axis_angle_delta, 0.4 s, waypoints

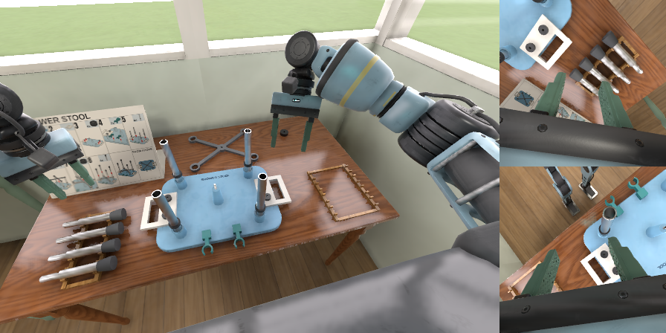R 515 -206 321, -45 22 -86, 45 89 -1, 66. L 517 298 301, -1 -1 -100, -48 88 0, 45. Base. Camera 171 -19 653, 65 -16 -74, -24 -97 0

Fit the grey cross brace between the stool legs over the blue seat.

right position: 0.0 0.0 0.1; rotation: 0.07 -1.00 0.01 0.1
left position: 0.0 0.0 0.1; rotation: 0.09 -0.94 0.34 0.1
base: 1.0 -1.0 1.5
